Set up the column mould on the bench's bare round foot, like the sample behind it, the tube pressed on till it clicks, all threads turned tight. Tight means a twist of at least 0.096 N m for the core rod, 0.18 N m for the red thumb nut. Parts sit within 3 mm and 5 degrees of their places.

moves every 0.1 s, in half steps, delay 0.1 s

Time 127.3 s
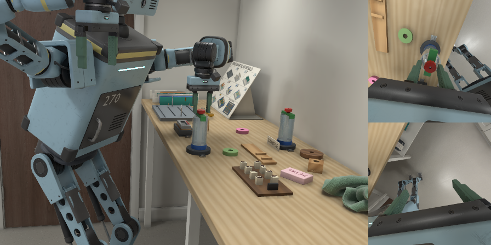C513 R448525493500600500458500409110e377499483 L519574601501600500406501466039e540523675

L500498500500394500500
L500498500498396499500e496480502
L500500500498402499483
L500500500499438502500
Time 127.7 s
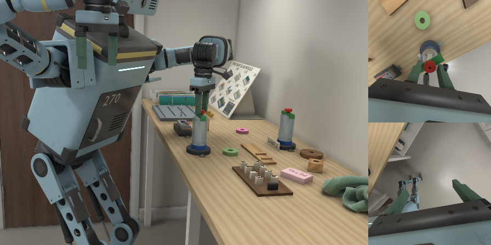C513 R448525493500600501458500409110e377499483 L519574601501600500466500406039e539519675

L500502500500482500500
L500500500500536500500
L500500500500580500500
L502500501500600500492
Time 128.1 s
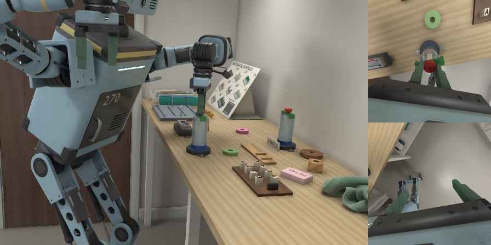C513 R448525493500600501458500409110e377499483 L519574601501600500473500404029e539520675

L500500500502602501500e503510500
L500500500503602500500
L502500501501602498500
L502500501500602500500e502512501
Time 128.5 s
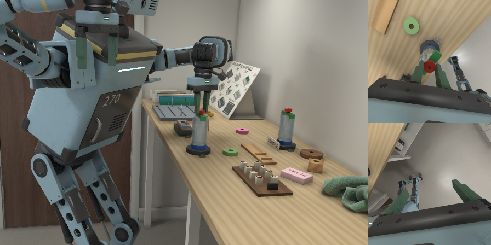C513 R448525493500600501458501409110e377500483 L519574601500600500410500456029e540524675

L502500501500602500500
L502500501501602498500
L502500501501602498500e501508498
L502500501501602498500
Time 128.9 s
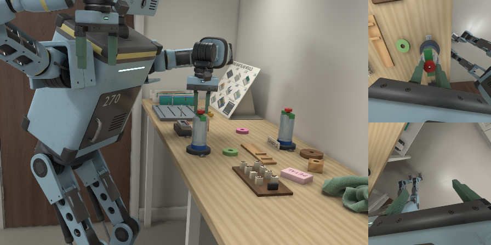C513 R448525493500600501458500409110e377499483 L519574601500600500402500520029e541526675

L502500501501602498500
L502500501501602498500e500502497
L502500501503602500500
L502500501503600500500
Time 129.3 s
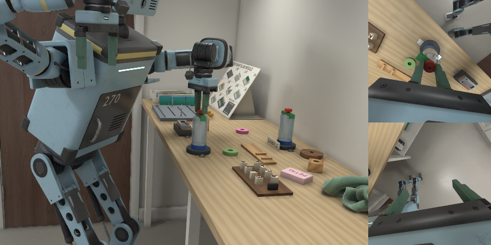C513 R448525493500600501458500409110e377499483 L519574601500600500443500582029e541527674

L502500501503602500500
L503500500503604500500
L503502500503604500500e501504496
L503502500501602498500
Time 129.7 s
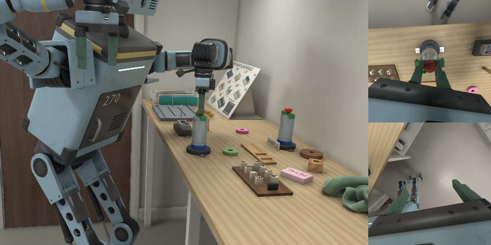C513 R448525493500600501458500409110e377499483 L519574601500600500515500599029e541530674

L503502500501598498500
L503502500501578498500
L503502500501554498500
L503502500501530498500
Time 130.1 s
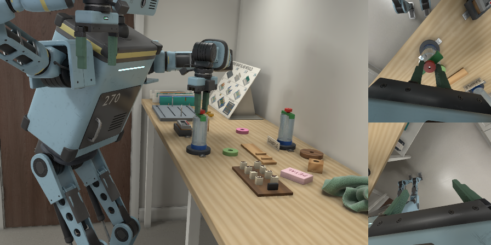C513 R448525493500600501458500409110e377499483 L519574601500600500576500565029e541532674

hold
hold
L503502500501502498520
hold
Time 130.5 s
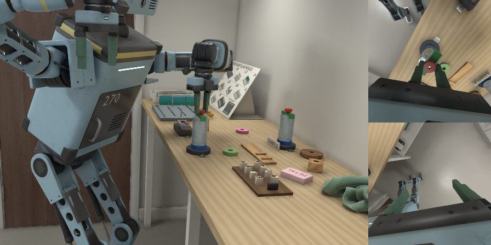C513 R448525493500600501458500409110e377499483 L519574601500600500581500558029e541532674

hold
hold
L497498500
hold
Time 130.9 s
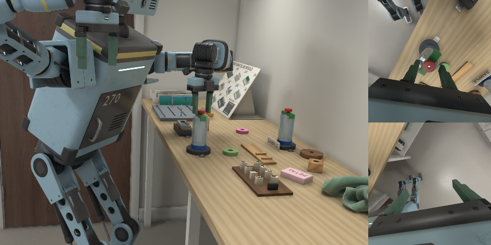C513 R449525493500600501458500409110e377499483 L519575601500600500582500557049e541532674

L500500500
hold
hold
L500476500
L499448502
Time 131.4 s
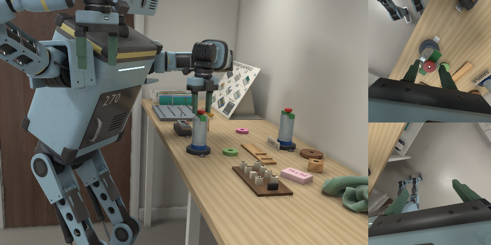C513 R448525493500600501458500409110e377499483 L519574601500600500582500557049e541532673

L495426504e493438502
L493418510e488424509
L483424523e489442519
Re500498500 L476440532e487452525
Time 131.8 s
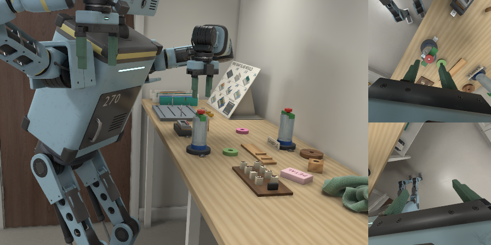C513 R448525493500600501458500409110e377499483 L517556603501600500582500557049e539518675

L479462532e485458527
L485480524e488470523
L491490513502500501500
L495496506
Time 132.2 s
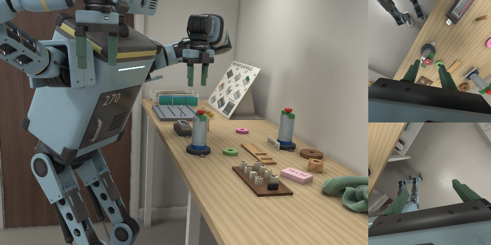C513 R448525493500600501458500409110e377499483 L514551608501600500582500557049e537512680

L498496503
hold
hold
hold
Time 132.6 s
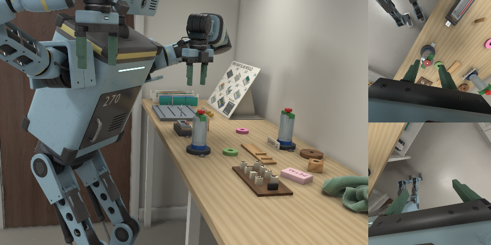C513 R448525493500600501458500409110e377499483 L513550609500600501582500557049e537512680

L500500500
hold
hold
hold
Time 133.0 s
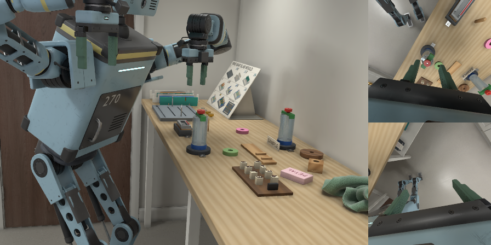C513 R448525493500600501458500409110e377499483 L513550609500600501582500557049e537512680

hold
hold
hold
hold
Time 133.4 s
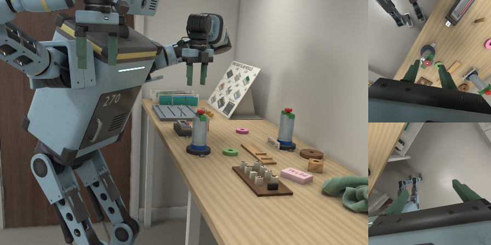C513 R448525493500600501458500409110e377499483 L513550609500600501582500557049e537512680

done
